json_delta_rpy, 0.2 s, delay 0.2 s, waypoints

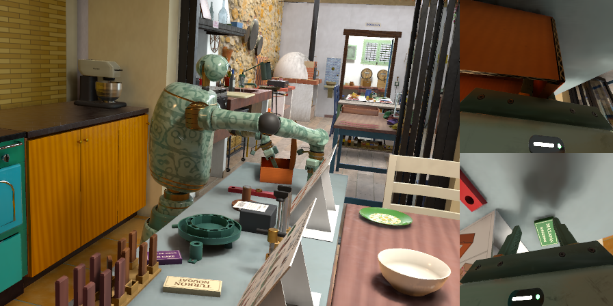R 623 -206 836, -2 0 -100, 51 86 -1, 64. L 506 204 801, 47 2 -88, 11 99 8, 12. Base. Camera 227 -2148 1372, 1 98 -21, 100 0 7

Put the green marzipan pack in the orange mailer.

{"right": {"position": {"x": 41.7, "y": -9.2, "z": -19.3}, "rotation": {"roll": -0.1, "pitch": -0.6, "yaw": 0.2}}, "left": {"position": {"x": 0.9, "y": 2.9, "z": -1.8}, "rotation": {"roll": 2.0, "pitch": -0.8, "yaw": 0.0}, "grip": 0.07}, "base": {"forward": -0.1, "left": 0.2, "turn_left": 0.0}}
